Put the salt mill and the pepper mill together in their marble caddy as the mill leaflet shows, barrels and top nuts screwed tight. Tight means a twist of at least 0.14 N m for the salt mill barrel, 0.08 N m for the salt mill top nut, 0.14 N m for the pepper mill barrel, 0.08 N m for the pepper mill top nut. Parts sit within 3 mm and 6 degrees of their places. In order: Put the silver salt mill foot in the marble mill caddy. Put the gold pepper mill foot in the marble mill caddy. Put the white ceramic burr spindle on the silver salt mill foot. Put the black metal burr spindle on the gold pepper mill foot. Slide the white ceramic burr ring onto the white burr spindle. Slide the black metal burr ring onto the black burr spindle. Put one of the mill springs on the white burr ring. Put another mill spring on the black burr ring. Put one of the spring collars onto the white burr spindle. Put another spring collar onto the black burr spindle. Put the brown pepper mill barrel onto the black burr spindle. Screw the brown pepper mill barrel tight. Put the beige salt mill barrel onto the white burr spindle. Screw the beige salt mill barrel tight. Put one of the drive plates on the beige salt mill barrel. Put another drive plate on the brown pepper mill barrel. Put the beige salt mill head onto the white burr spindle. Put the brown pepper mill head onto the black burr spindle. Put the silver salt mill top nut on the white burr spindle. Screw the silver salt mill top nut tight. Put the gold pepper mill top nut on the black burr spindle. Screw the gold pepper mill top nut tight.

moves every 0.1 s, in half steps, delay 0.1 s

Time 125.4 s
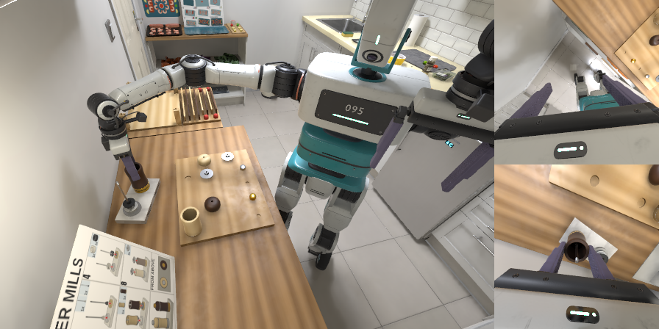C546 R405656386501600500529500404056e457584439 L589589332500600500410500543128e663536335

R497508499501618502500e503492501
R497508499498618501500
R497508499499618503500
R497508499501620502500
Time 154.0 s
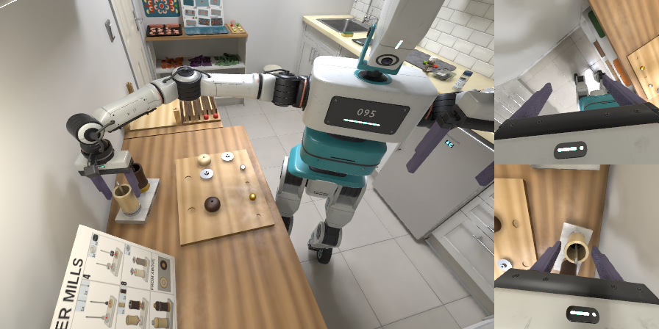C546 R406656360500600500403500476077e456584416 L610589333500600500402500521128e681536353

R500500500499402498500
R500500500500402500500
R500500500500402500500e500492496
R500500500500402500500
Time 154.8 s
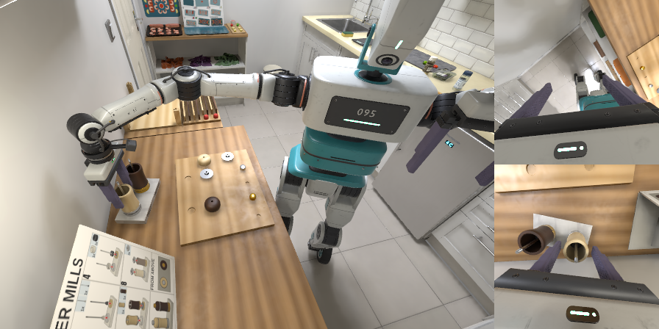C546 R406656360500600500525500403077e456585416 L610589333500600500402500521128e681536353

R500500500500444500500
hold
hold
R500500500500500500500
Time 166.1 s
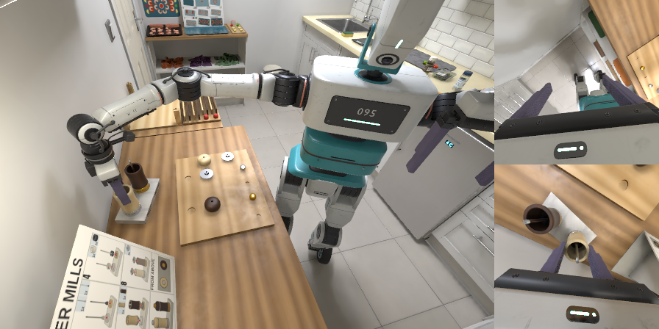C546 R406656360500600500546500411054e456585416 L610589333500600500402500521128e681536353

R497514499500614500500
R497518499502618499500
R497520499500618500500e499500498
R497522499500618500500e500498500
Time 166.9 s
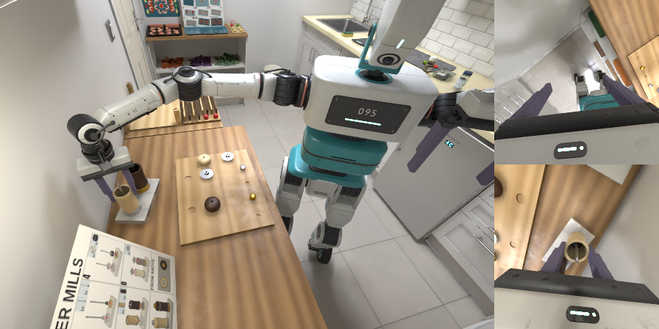C546 R405656361500600500409500460054e456584415 L611589333500600500402500521128e681536353

R494528497500620500500
R494528497498612501500
R494528497498572501500
R494528497500528500500
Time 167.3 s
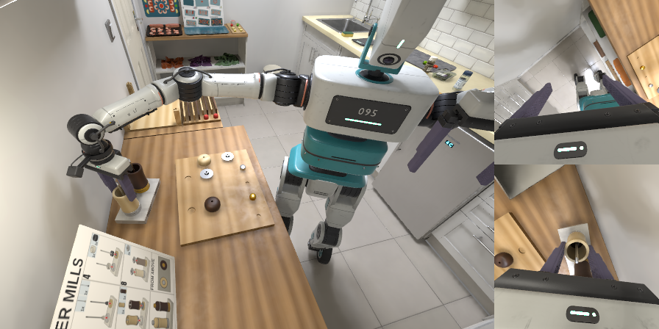C546 R406656361500600500409500541054e456585415 L611589333500600500402500521128e681536353

hold
hold
R496514497
R498504496498504501523
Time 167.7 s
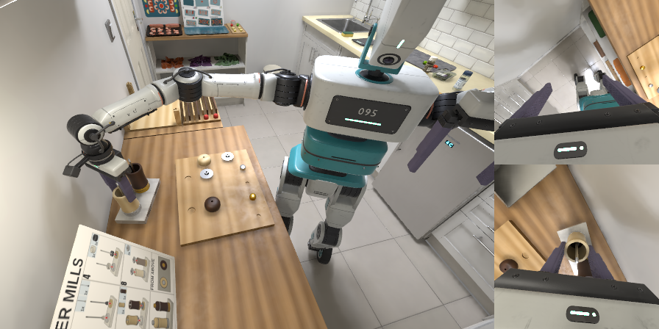C546 R406656361500600501410500543054e456585414 L611589333500600500402500521128e681536353

R499500498
Re499490503
hold
R500498500
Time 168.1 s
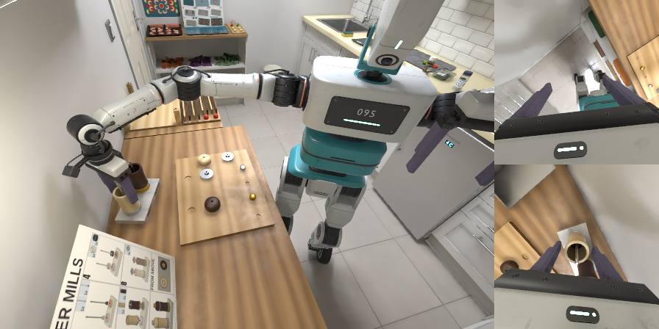C546 R406656360500600500410500544077e456583415 L610589333500600500402500521128e681536353

R503488505498502501500
R507470512498506501500
R520450521496512500500
R537438526495518503461
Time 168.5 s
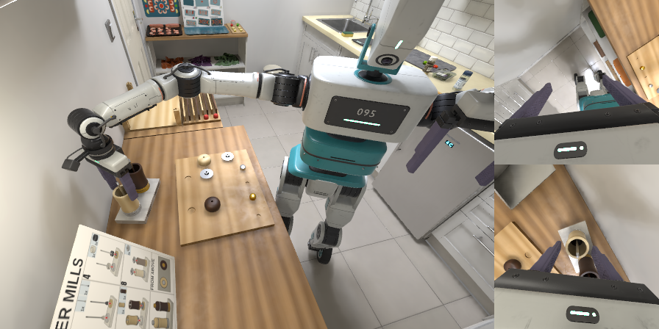C546 R407651362499600499412500547077e456583419 L610589333500600500402500521128e681536353

R556444524491528505500
R574462519489534506500
R588488511490536508500
R593510504492538507500
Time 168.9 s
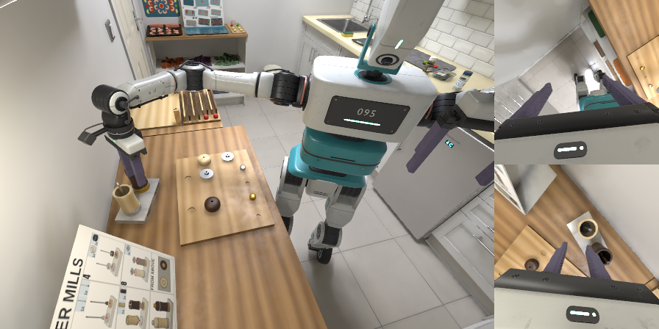C546 R420641366493599492424500565038e456588436 L610589333500600500402500521128e681536353

R596522500492538507500
R595528498493538508500
R597532497493538508500
R597532497493538508500
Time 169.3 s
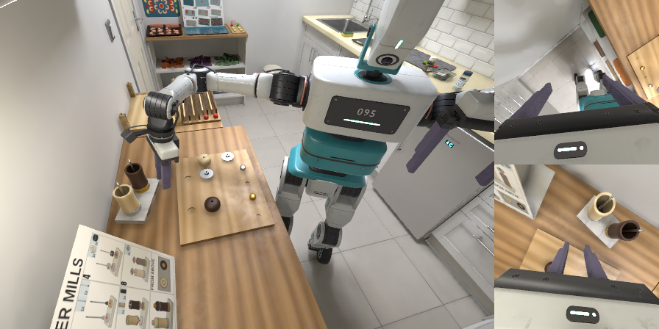C546 R441645366483598489445499584038e458595446 L610589333500600500402500521128e681536353

R595530498494536510500
R595530498496536509500
R596530500496538509500
R596530500497538511500
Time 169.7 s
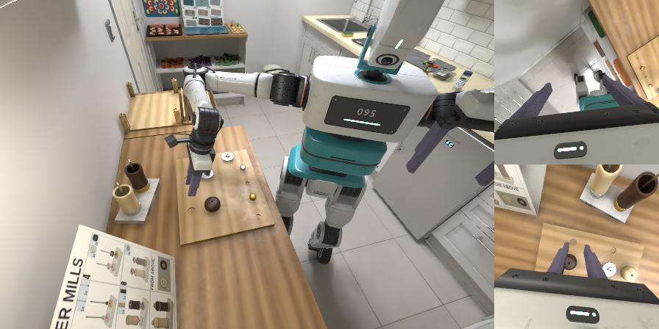C546 R464653366470595492474500597038e457592441 L610589333500600500402500521128e681536353

R594530501497538511500e489452397 Le500500500
R593528499499538510500
R587524500500536512500
R582526503500532509500
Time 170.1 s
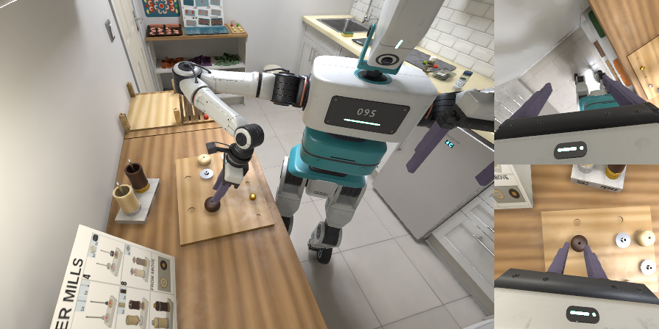C546 R482658366461592499498500600038e456583422 L610589333500600500402500521128e681536353

R563518502499526507500
R542512502499518503500
R521506500500510500500
R506502499
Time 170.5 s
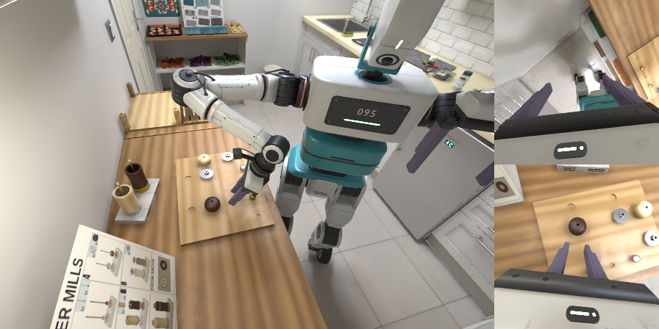C546 R494661366456590506514500599038e461578398 L610589333500600500402500521128e681536353

hold
hold
hold
hold
hold
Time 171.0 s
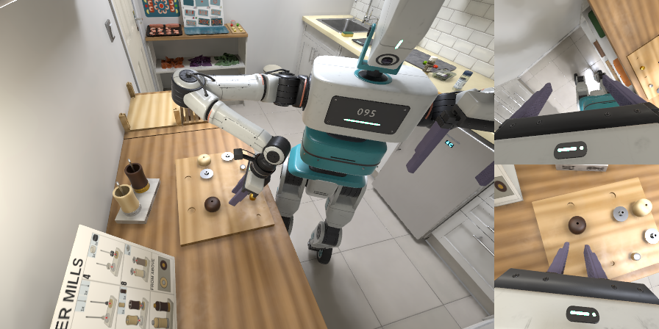C546 R494661366457590507515500599038e461578397 L610589333500600500402500521128e681536353

B500500496
B498500486
B496500472
R499500503 B494500458
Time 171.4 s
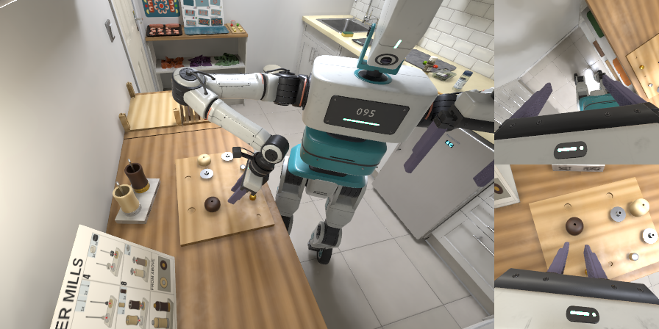C546 R493661369457590508518500598038e461578400 L608589333500600500403500524128e680536351

B493500446
L498500501 B492501437
R498502501 B492501431
L498500501 B491501428
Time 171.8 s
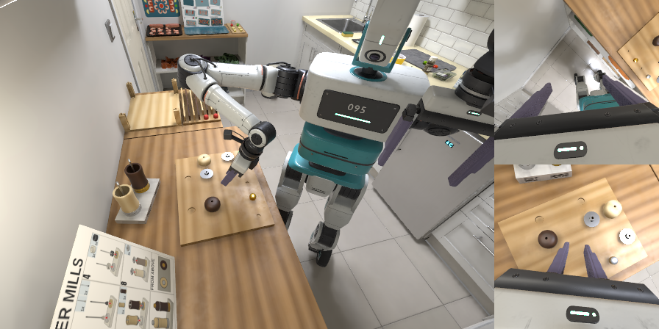C546 R485662394459590516537500593038e460579432 L590589336500600500410500543128e664536339

R501500502 B491500428
B491500432
B492500439
B493501449
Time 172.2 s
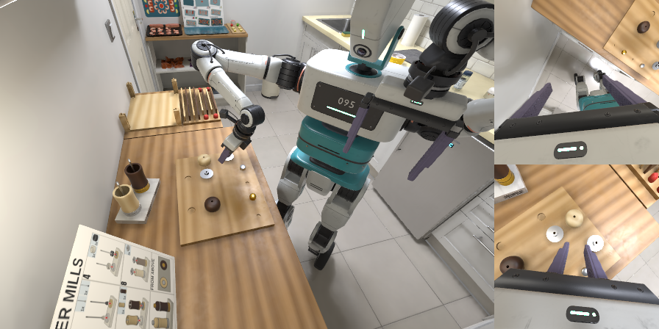C546 R482662421464590524555500583038e465579464 L573589342500600500420500561128e646536330

B495501461
B497500474
R499500498 L501500497 B499500488
R498500496 L501500497
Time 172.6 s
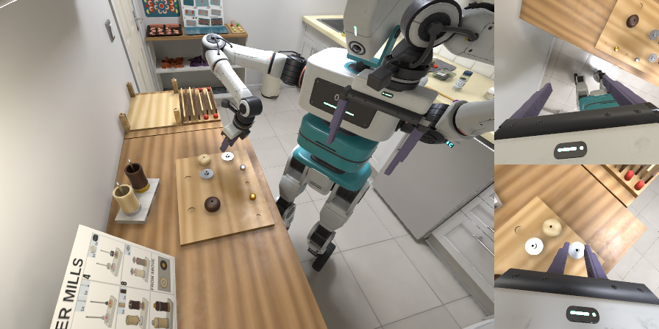C546 R483662432466590527562500578038e470579476 L566589346500600500426500567128e638536327

hold
R502500499
hold
hold
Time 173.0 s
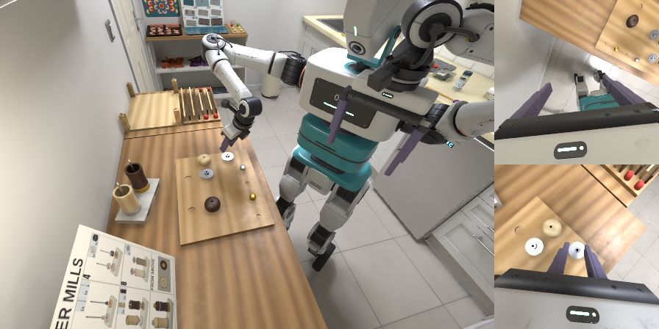C546 R483662432466590527562500578038e470578475 L567589345500600500426500567128e638536327

hold
R499500503
R499500507
hold
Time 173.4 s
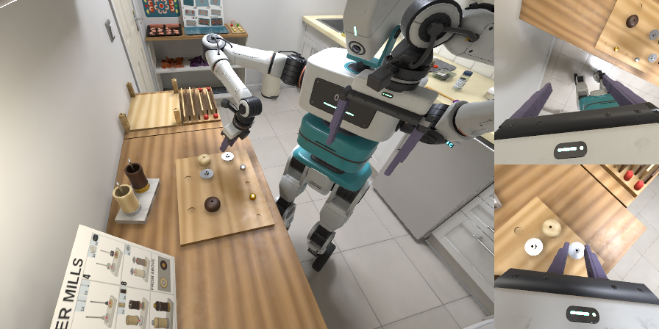C546 R483662432466590527562500578038e470579476 L567589345500600500426500567128e638536327

hold
hold
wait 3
R500512500
R501524502
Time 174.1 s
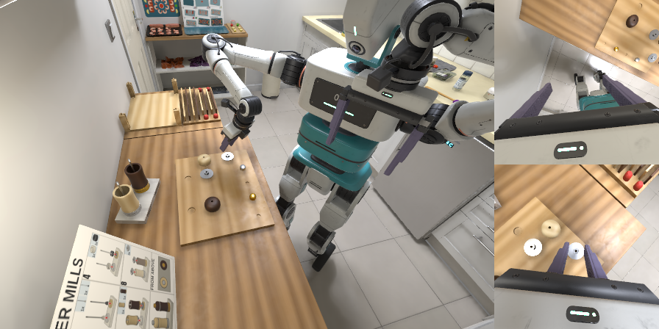C546 R483662433466590527562500578038e470579476 L567589345500600500426500567128e638536327

R501538502
R500546500
R500540500
R500528500
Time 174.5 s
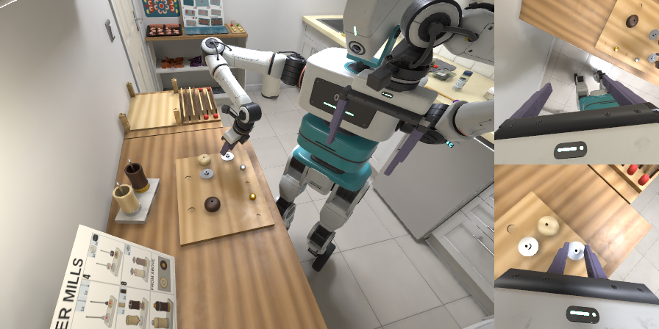C546 R483669433466590527562500578038e469582474 L567589345500600500426500567128e638536327

R500516500
hold
hold
R500498500500500500469
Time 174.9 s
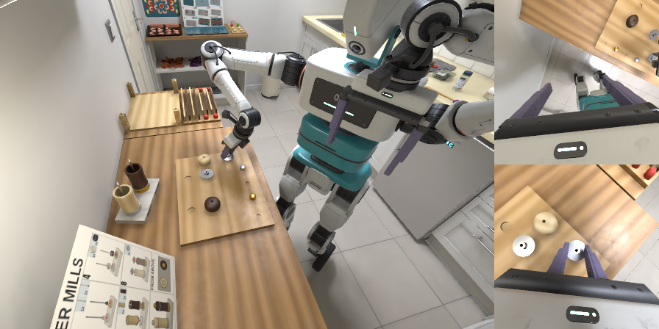C546 R483673433466590527562500578038e469584473 L567589345500600500426500567128e638536327

hold
hold
hold
hold
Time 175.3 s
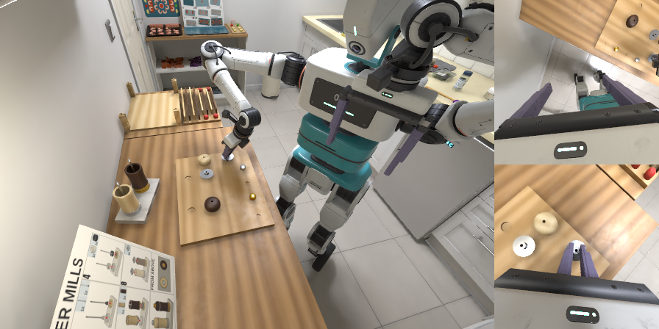C546 R483673433466590527562500578016e469584473 L567589345500600500426500567128e638536327

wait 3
R499484498
R494468494500498500500
R479454477500492500500e503474505
R457450459500484500500e504468500
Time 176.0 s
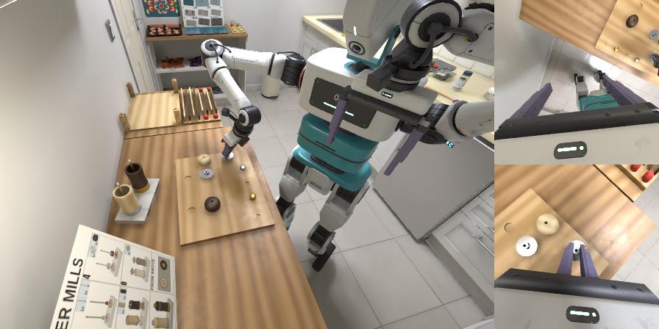C546 R482670432466590527562500579016e469583474 L567589345500600500426500567128e638536327

R441454441500478500500
R433460432500474500500
R429464429501472502500
R428464427499472503500
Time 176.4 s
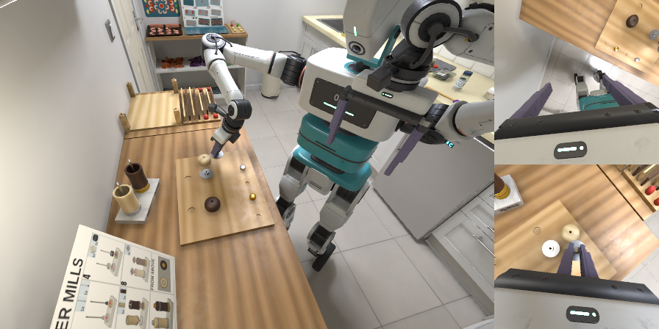C546 R469659419462590521547499588016e470576472 L567589345500600500426500567128e638536327

R428464427498472501500e502482478
R428464427498470501500e503478480
R429464429498470501500
R429464429498472501500
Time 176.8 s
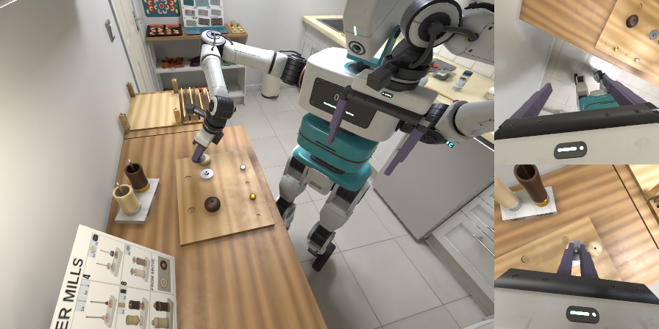C546 R455652405459590513530499596016e470573468 L567589345500600500426500567128e638536327

R430466426498472501500
R430466426499470503500
R431466428499470503500
R431464428498472501500
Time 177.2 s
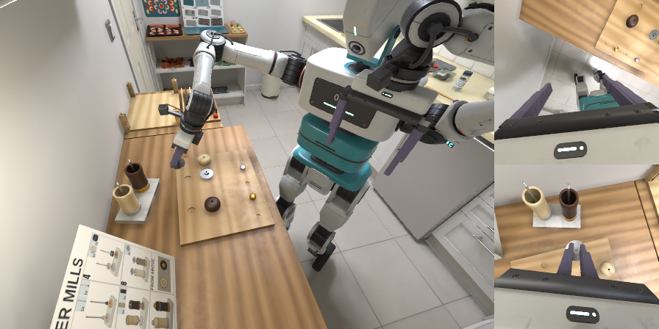C546 R440644390457590504509499600016e470572461 L567589345500600500426500567128e638536327

R430464426498472501500e508492452
R430466426499472503500
R433466432499472503500
R441470439498474501500
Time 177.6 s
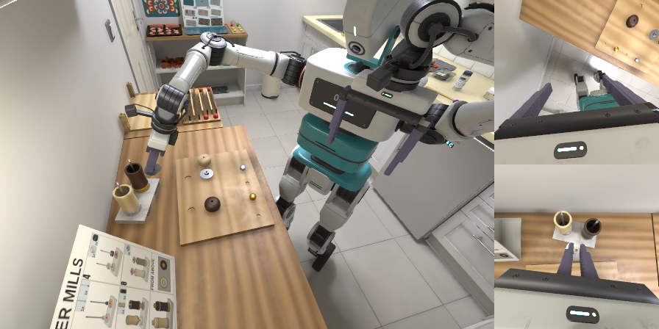C546 R423635372457590494485499599016e472571447 L567589345500600500426500567128e638536327

R454478452498480501500
R468486467499488503500
R484492484499494503500
hold
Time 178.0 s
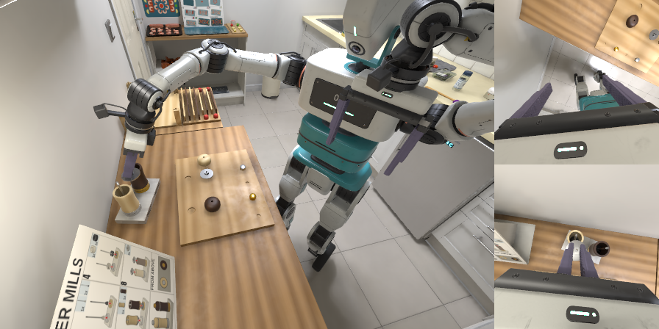C546 R414631363458590488472500596016e475572438 L567589345500600500426500567128e638536327

hold
hold
hold
hold
R477502492
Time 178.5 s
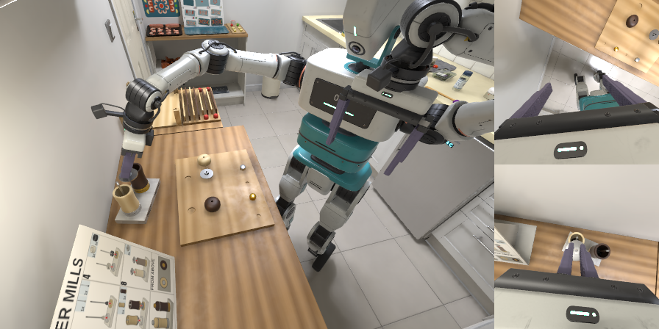C546 R414631363458590488472500596016e474572439 L567589345500600500426500567128e638536327

R456504485
R456508485
R464510488
R480510493
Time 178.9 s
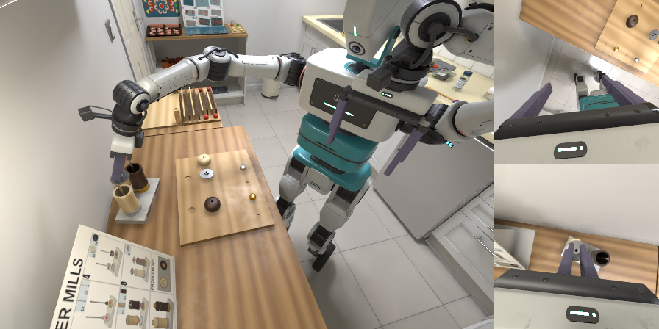C546 R406632360459590488472500596016e478576428 L567589345500600500426500567128e638536327

R493514499
R498528501
R498542501
R500548500
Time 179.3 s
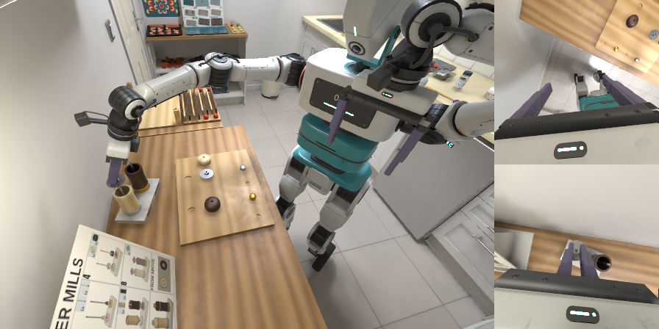C546 R404636360458590488472500596016e478578428 L567589345500600500426500567128e638536327

R502544499
R503526501
R500508500
hold
